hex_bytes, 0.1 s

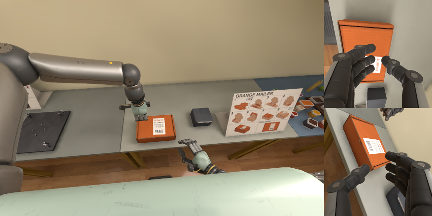R 102 588 186, -58 34 74, 29 -76 58, 28, tips 0 -24 145, 23 22 146, 0 22 147, -23 21 146. L -112 575 361, -1 99 13, -10 -13 99, 11, tips 0 16 145, 23 -13 147, 0 -13 147, -23 -13 147. Base. Head -5 54. Camera 761, 0 81 58, 100 0 0

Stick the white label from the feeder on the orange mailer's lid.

803800805800800800C688008008008008008008008008008008008008897C67C8800800800E9E800800800800800800800800800800800800800800800800800
